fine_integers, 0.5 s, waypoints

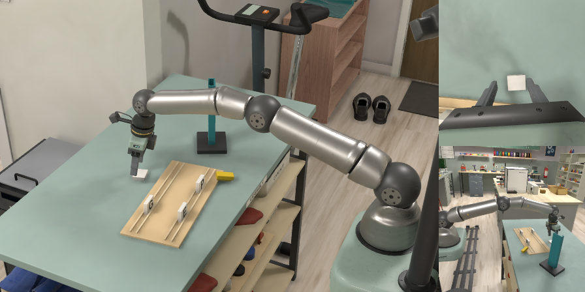R 802 9 50, 17 5 -98, 30 -95 1, 61. Base. Camera -132 1418 1192, 36 -76 -54, -90 -43 1
80203,905,4952,-30713,-4766,-2751,6123,0,0,0

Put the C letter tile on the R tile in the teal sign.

80657,-72,1710,-30768,-4504,-2749,6123,0,12,0
